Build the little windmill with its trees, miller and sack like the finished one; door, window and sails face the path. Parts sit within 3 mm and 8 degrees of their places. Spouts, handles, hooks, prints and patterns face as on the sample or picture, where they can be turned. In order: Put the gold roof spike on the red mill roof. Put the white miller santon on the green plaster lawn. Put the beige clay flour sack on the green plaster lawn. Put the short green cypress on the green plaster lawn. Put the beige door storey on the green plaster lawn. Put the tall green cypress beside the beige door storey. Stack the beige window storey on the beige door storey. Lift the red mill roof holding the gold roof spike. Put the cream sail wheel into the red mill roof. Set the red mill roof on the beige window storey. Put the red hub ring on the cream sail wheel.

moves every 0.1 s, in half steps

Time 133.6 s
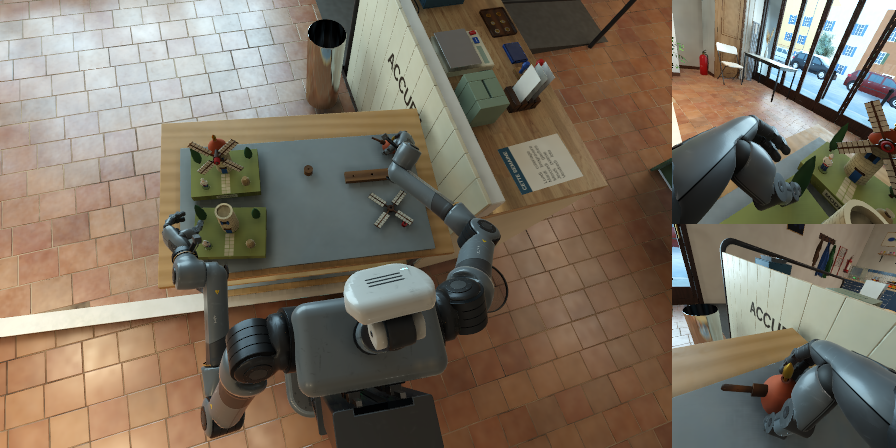C569 R582789438468591528565500576059t517509624i527584625m506584625r487541566e622728327 L415764346524561576595500470041t517482624i526425625m506424625r487459566e456751218

Rt500504500i500495500m500495500
Rt500504500i500495500m500495500
Rt500504500i500495500m500495500
R499502498t500499500i500501500m500495500
R499498498t500504500i500498500m500498500
R499492498t501514499i499493499m500494499r500500498
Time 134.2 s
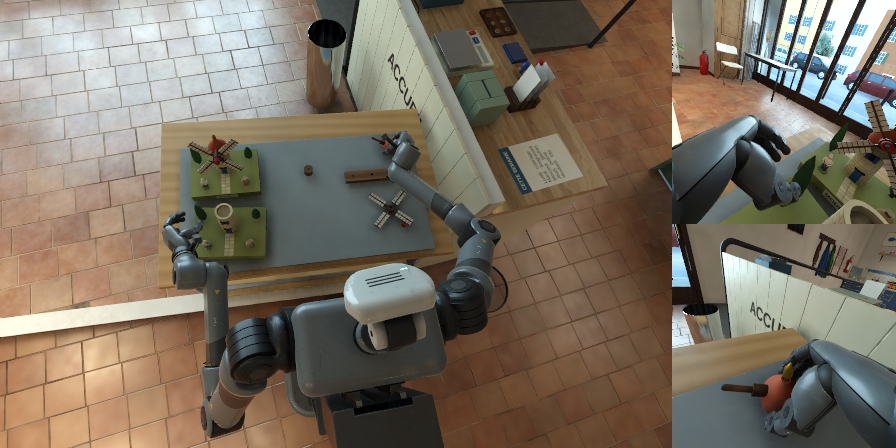C569 R582789438468591528565500576054t517510624i527581625m506580625r487541566e623728327 L415764346524561576595500470041t517482624i526425625m506424625r487459566e456751218

R500480500t501525496i499488498m500490497r500500497
R501470502t502528495i499487498m500488497
R500472500t502528495i499486498m500486497r500500497e511484504
R500480500i499485498r500500497
hold
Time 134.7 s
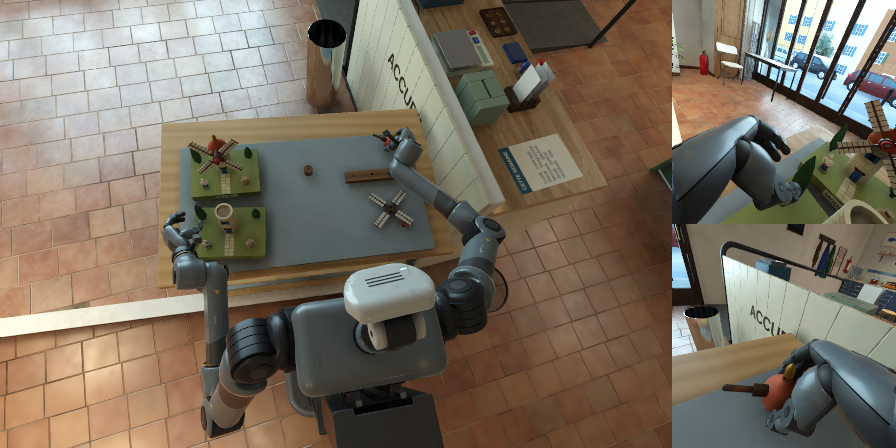C569 R582783438468591528566500576050t516513624i526579625m506580625r487541562e625726327 L415764346524561576595500470041t517482624i526425625m506424625r487459566e456751218

Rt503528495r500500497
hold
hold
Rr500501498
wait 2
Rt504528495r500501498 Lt500501500i500498500m500501499
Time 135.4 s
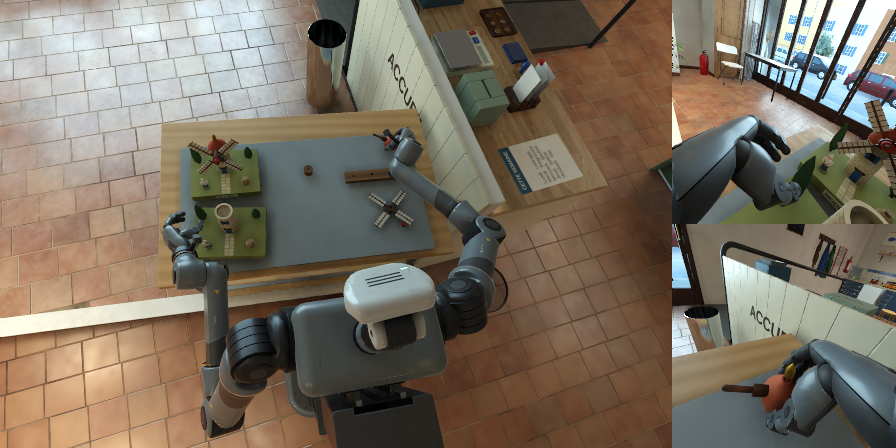C569 R582783438468591528565500576050t516512624i526579625m506580625r487542558e625726327 L415764346524561575595500470041t517482624i526425625m506424625r487459566e456751218

Lt500507501i501491501m500510495
Lt500518501i502481501m500522480
Lt500526499i502476499m500529462
Lt500524497i502479497m500521457
Lm500510474
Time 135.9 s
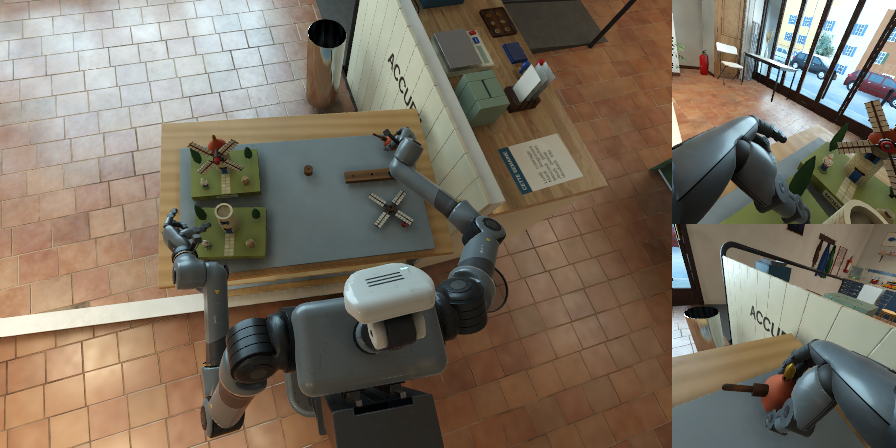C569 R582783438468591528565500576050t517512624i526579625m506579625r486542556e625726327 L415764346524561575595500470066t517509623i529398624m506456582r487459566e456751218

hold
Lm500500496
hold
hold
hold
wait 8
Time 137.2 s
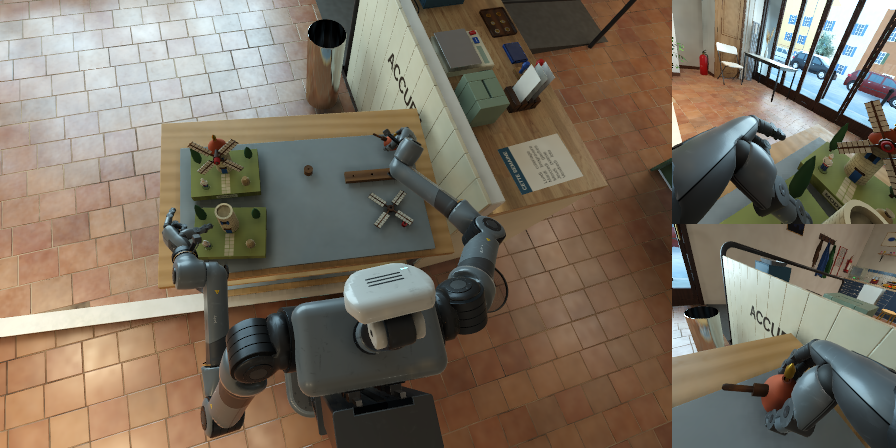C569 R582783438468591528565500576050t517512624i526579625m506579625r486542556e625726327 L415764346524561575595500470071t516513622i529395623m506456575r487459566e456751218

R496496495501498502500 L494494499498502501500t500489502i499509502
R489490493501496504500 L488484497500508503500t500484502i498515502
R481482489499490508500 L475466497499514506500t500483501i498516501
R474474482498484514500 L464452495499520508500t500487501i499511500e416438479
R466466479498480520500 L458442495499528511500t500487500i499510500e399408474
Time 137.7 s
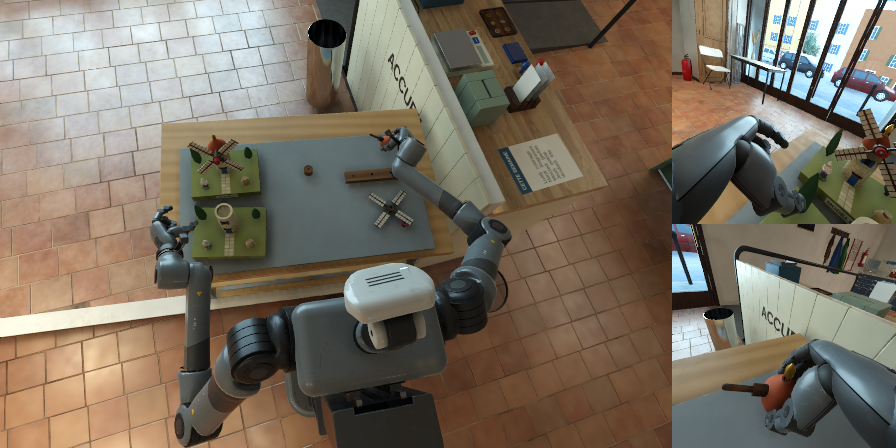C569 R577779435458588524558506581050t517512624i526579625m506579625r486542556e628725326 L409756345530563572591505458043t517494624i527413625m506456575r487459566e444743215

R459462476497476522500 L462434497500534513500t500485500i499511500e403392479
R455458474497474525500 L490442503500534513500t500487500i499511500e422396487
R455460474497474525500 L525458509500534513500i499511500e444412493
R456460476498474524500 L565476515498534514500t501499500i500503500m500500499e462442504
R456462476498474524500 L592488520498534514500t500504500i500502500e474468512
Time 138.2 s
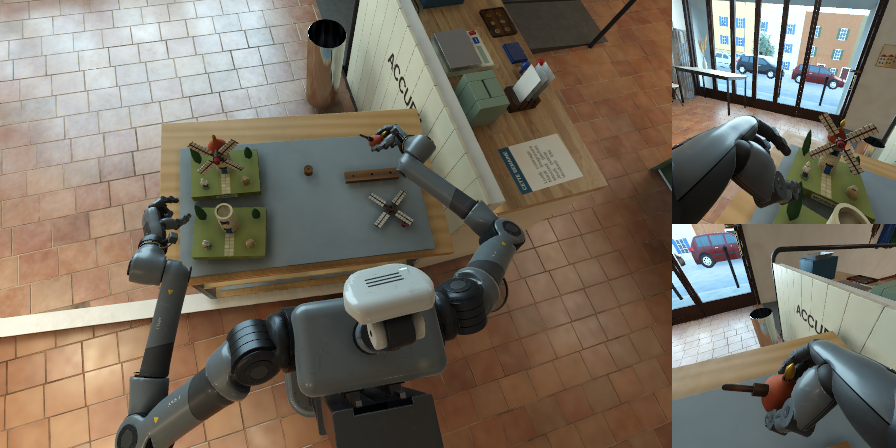C569 R563768428435576509534518592050t517512624i526579625m506579625r486542556e634720324 L415744347542569559571515431023t517480624i526426625m506456575r487459566e425719212

R455460474497474525500 L606496522500534513500t500499500i500502500
R456460476496474524500 L610498521500534513500t500495499i499508498
R454460477496474524500 L613500521498536514500t500498500i500503500m500500501
R454462477498476524500 L612500524497536512500t500496499i499504499m500500501
R458466479499478521500 L612500524499534511500t500501500i500498501
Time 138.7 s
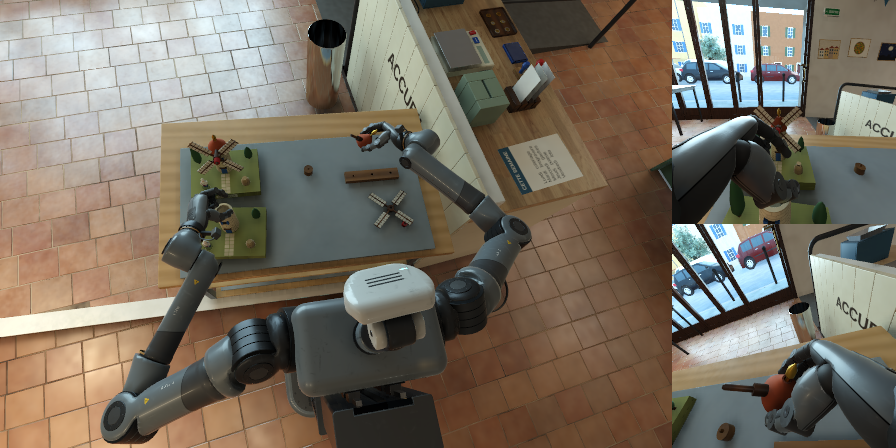C569 R550757421420559490506525597050t517512624i526579625m506579625r486542556e636715324 L446744353550575542542521412018t517478623i526431625m506456575r487459566e418716221

R467472483498482517500 L612498524500534513500
R479482489497488512500 L613498521500534513500t500501500e468488576
R489490493498492507500 L611498523498534514500i500499500e469490587
R495496496 L610500524498534514500e476500597
L612498524500534513500
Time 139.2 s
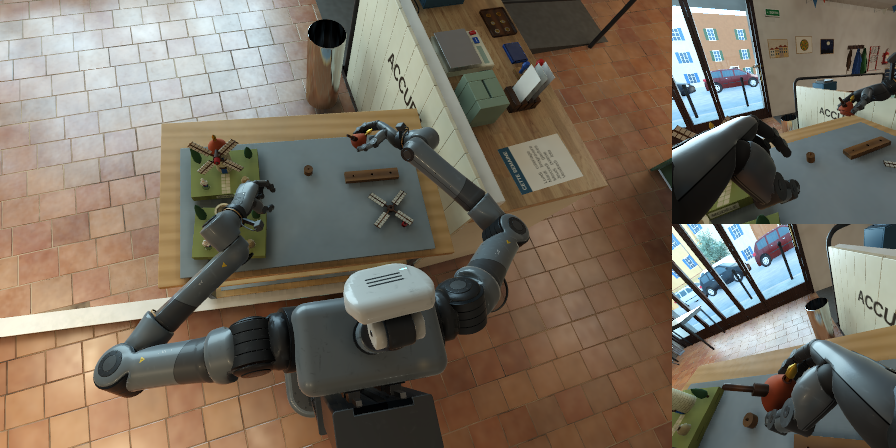C569 R545753418417553482496526596050t517512624i526579625m506579625r486542556e634715325 L478744360551583525508524403019t517479623i526429625m506456575r487459566e410715243

L611498525500534513500
L611498525500534513500
L615498525500534513500
L616496526498534514500
L616496526497534512500
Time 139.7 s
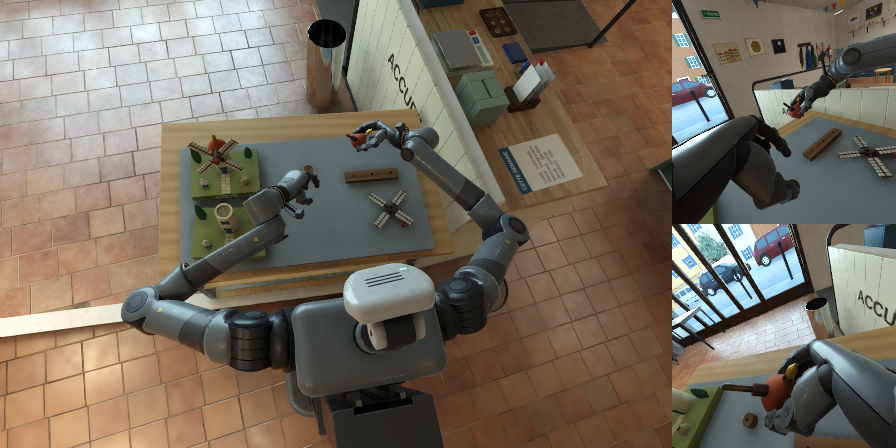C569 R545753418417553482496526596050t517512624i526579625m506579625r486542556e634715325 L509743366545589508474522406019t517479623i526429625m506456575r487459566e414722275

L616498526499536511500
R502498499 L616498526500536513500
L618498525500534513500
L614508523500534513500
L606520522500534513500
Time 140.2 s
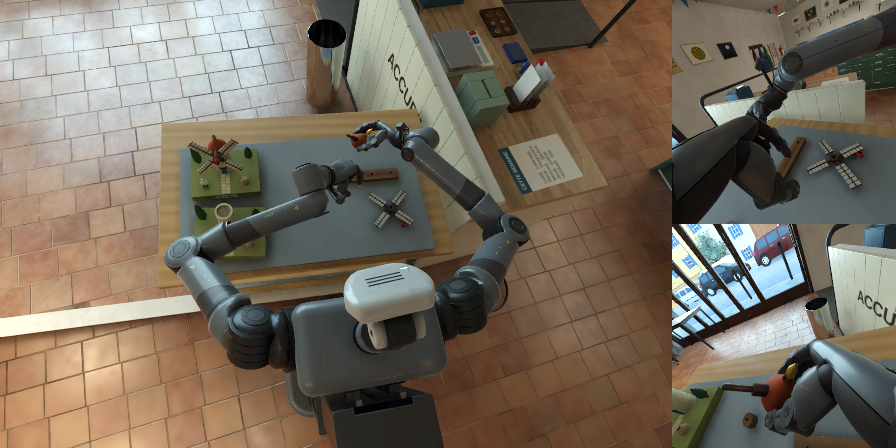C569 R546753418417553482496526596050t517512624i526579625m506579625r486542556e635715325 L541745372533594494442515420019t517479623i526429625m506456575r487459566e432723306

L596536519500534513500
L586554517499534511500
L579568514499534511500
L577576514500534513500
L577578514500534513500
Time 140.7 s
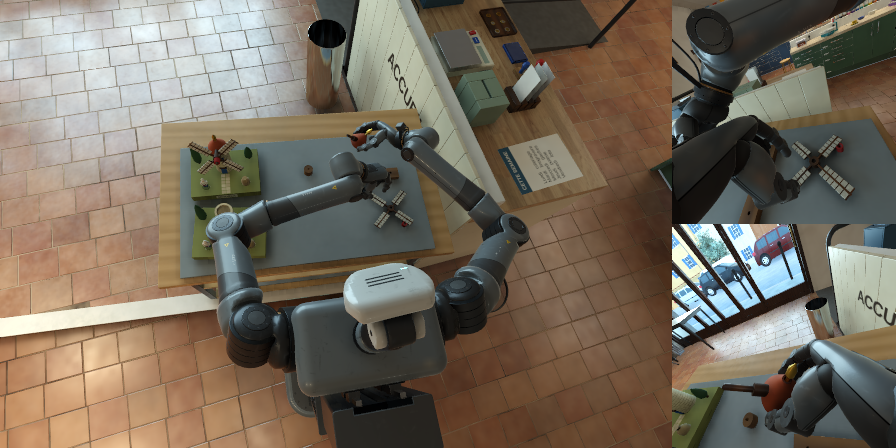C569 R546753418417553482496526596050t517512624i526579625m506579625r486542556e634715325 L562763376517597484418505443019t517479623i526429625m506456575r487459566e455721322

L575576512499534511500
L567566511500528510500
L555556508502524509500
L538538503501516507500
L521520501500508503500
